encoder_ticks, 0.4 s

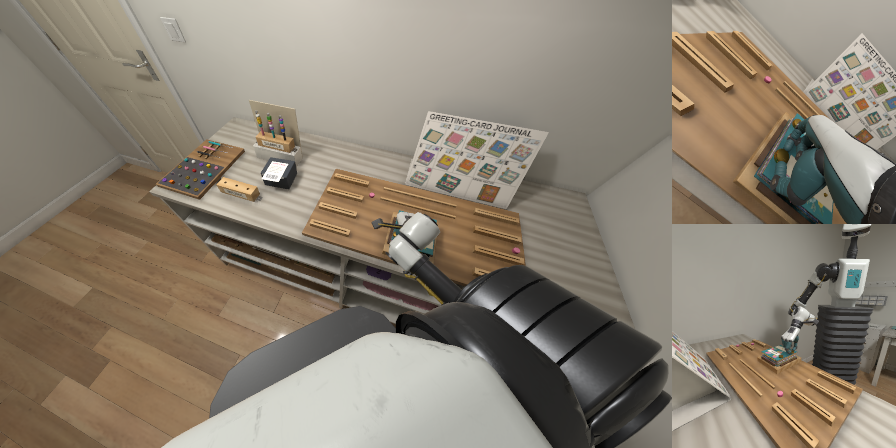R joints -22 31 118 -2 -70 55, 332 -396 82, 1 0 -100, 80 -59 0, 9, tips 19 30 106, 18 63 108, 6 45 63, -10 42 57, -22 41 51. Torso joints 441. Base. Head -25 55. Camera 54 -35 733, 52 -24 -82, -42 -91 0
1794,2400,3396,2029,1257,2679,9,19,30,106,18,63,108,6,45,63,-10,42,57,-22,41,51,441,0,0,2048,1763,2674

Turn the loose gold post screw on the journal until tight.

2010,2179,3242,1748,892,3034,0,20,44,100,21,48,100,6,45,63,-11,42,57,-21,41,51,441,0,0,2048,1763,2674
